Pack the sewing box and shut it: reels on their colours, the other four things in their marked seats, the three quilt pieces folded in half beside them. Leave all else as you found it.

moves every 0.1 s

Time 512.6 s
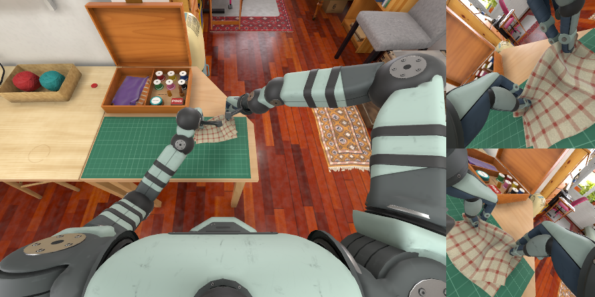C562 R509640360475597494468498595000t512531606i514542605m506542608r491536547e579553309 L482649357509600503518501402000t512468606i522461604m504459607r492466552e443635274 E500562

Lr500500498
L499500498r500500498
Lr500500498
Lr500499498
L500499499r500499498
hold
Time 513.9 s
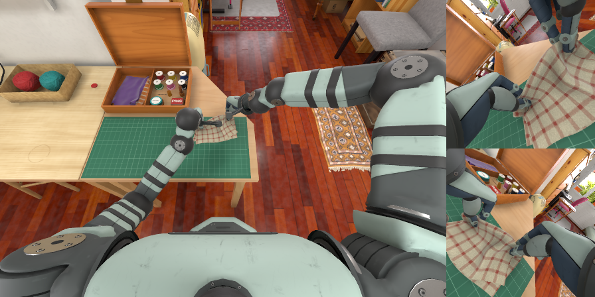C562 R510639360474596493467498595000t512531606i514542605m506542608r491536547e579553308 L482648356510599504519502402000t512468606i521462604m504459607r492464547e442635274 E500562

R501493499500496501500 L499489498503498499500m499512493
R501490500499496501500 L498485497503498499500
R500486501500496501500 L498480497504497498500
R500481502501495502500 L498476497505496498500t502477490
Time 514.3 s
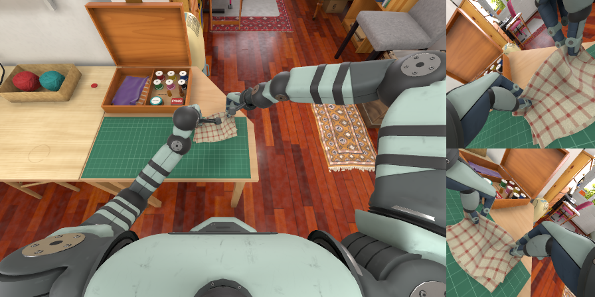C562 R510634361473596491461497592000t512531606i514543605m506542608r491536547e581551307 L481641356512599510523507403000t513468606i521461604m507459607r492464547e438633276 E500562

R500478503500494502500e506495496 L497472496505496498500t502477491
R499476505500494501500e504493496 L497468496506496498500
R499475505501495501500e501491497 L498467496505495498500
R498475504501495501500e500491497 L497468495504495497500
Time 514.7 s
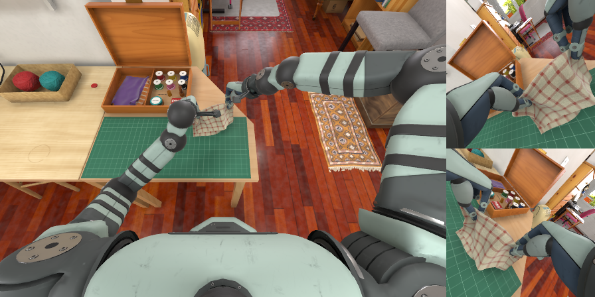C562 R509624363472595490454496589000t512531606i514543605m506542607r491536547e583548306 L480628355514597519530514406000t513469606i521462604m507459607r492464547e432628281 E500562

R498475505501495501500 L497469495504496497500
R498476505501496500500 L497470495504497498500
R498484503501497500500 L498480496
L499493498501499500500
